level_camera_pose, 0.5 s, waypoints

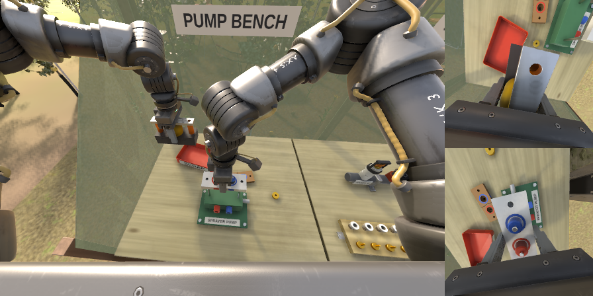R 5 446 234, 0 100 0, -8 0 -100, 56. L -171 392 399, 0 100 0, -9 0 -100, 56. Base. Head 0 50. Camera 649, 0 77 64, 100 0 0
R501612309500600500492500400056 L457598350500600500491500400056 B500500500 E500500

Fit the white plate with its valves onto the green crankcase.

R501615308500600500492500400046 L457598350500600500491500400046 E500497
